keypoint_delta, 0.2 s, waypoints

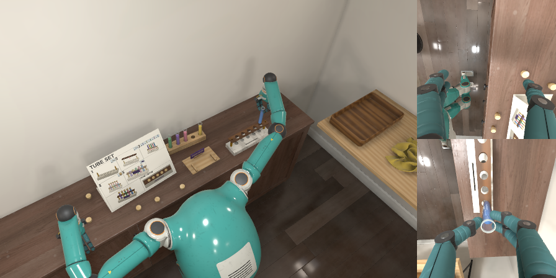R 346 1352 1339, -1 100 2, -57 -2 82, 14, tips 0 -15 145, 12 14 146, -12 17 147. L -545 1406 570, 1 100 1, -57 0 82, 126, tips 0 75 145, 12 -74 147, -12 -74 147. Base. Camera 2382, 1 77 63, 100 -2 0

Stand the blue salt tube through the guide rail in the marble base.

R502510495495499513511500491t500512495i500492497m500488496 L500500500
